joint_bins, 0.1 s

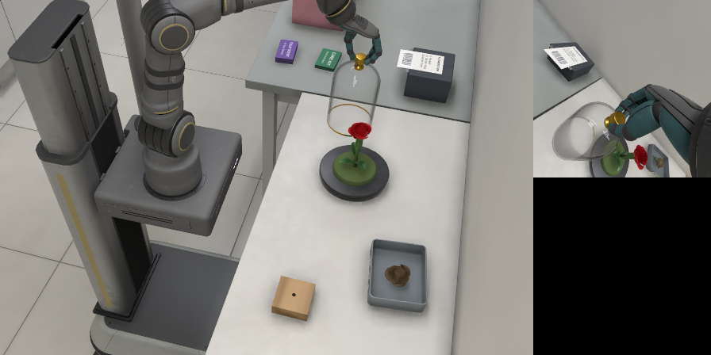R joints -77 0 -40 91 -22 59 39, 441 226 1076, 0 0 -100, 100 6 0, 19, tips 13 24 104, 17 56 105, 3 55 105. Torso joints 452. Base. Camera 499 -864 1890, -16 64 -75, 97 25 1

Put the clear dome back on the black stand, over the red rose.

134 133 126 107 137 142 116 13 128 128 128 128 128 128 128 128 128 128 128 128 128
